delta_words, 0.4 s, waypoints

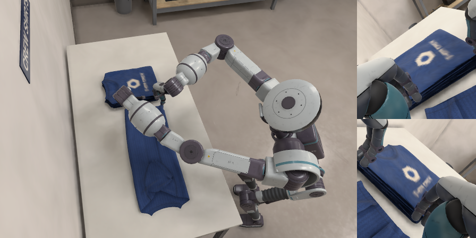R -32 1371 1100, 1 100 0, -50 0 87, 40, tips 21 28 153, 30 88 155, 5 89 154. L -217 1365 1049, 0 100 0, 25 0 -97, 39, tips 21 -28 153, 30 -88 155, 5 -88 155. Base. Camera 1509, 5 82 57, 100 -6 0

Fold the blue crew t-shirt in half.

R right 0 open 1t500500500i500500500m500499500 L down 1 open 1t500500500i500500500m500501500 B500514490
